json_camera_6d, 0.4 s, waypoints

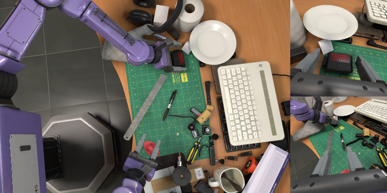R 18 153 854, 34 -70 63, 92 39 -7, 42. L 138 -157 1009, 79 -3 61, 16 98 -15, 94. Camera 1015, 0 -15 -99
{"right": {"position": [0.018, 0.153, 0.854], "rotation": [0.202, -0.598, -0.776, 0.917, 0.394, -0.065], "gripper": 0.042}, "left": {"position": [0.138, -0.157, 1.009], "rotation": [0.592, -0.213, -0.777, 0.155, 0.977, -0.149], "gripper": 0.094}}

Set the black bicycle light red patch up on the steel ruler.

{"right": {"position": [0.017, 0.152, 0.854], "rotation": [0.201, -0.597, -0.776, 0.917, 0.394, -0.065], "gripper": 0.042}, "left": {"position": [0.139, -0.156, 1.016], "rotation": [0.591, -0.214, -0.778, 0.156, 0.976, -0.150], "gripper": 0.094}}
